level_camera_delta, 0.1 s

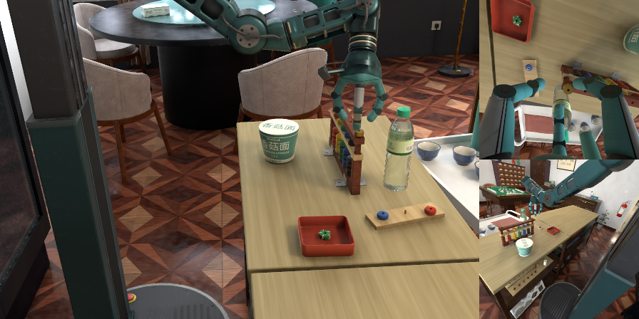R 256 474 1113, 0 100 0, 22 0 98, 53, tips 0 -35 152, 30 17 153, -30 17 152. Base. Camera 1492, -2 46 89, 100 4 0

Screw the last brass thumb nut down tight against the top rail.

R491500482500480500499t500501500i500500500m500500500 B500500500
